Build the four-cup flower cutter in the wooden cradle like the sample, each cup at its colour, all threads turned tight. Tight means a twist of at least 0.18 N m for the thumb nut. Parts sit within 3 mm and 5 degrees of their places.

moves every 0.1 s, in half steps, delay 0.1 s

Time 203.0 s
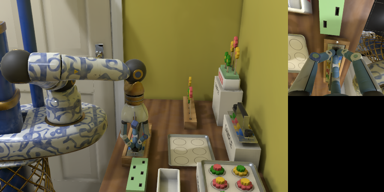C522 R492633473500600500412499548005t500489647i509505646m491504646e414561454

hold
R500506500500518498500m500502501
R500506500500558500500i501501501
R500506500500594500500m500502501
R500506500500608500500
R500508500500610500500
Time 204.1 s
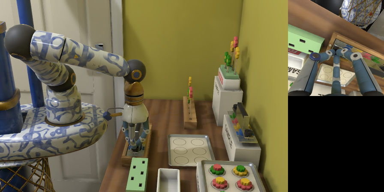C522 R492633473500600500530500596004t500489647i510503646m493506646e416544464

R500506500500612502500i500505502
R502508500500612502500m495500502
R502508500498612500500
R502506500498612500500t500501500i500506502m495500502
R502506500500610500500i501507502m494500502
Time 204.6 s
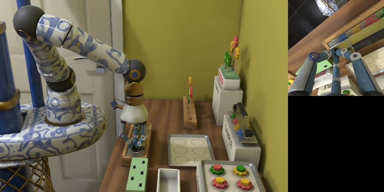C522 R492633473500600500597500525004t500488646i509503646m493506646e420532474

R500506500500612500500
R500506500500612500500t500502500i501508502
R500506500500610502500m494500503
R500506498500612502500t500501500i502508503
R500508498500614500500m494499503
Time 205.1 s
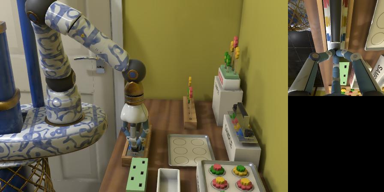C522 R492633473500600500574500433004t500489647i508505646m492506646e426524485

R500508500498614500500
R500508500500612502500t500501499i503506503
R498506500500612502500i504506503m493499503
R498508500500612502500
R498508500498612502500
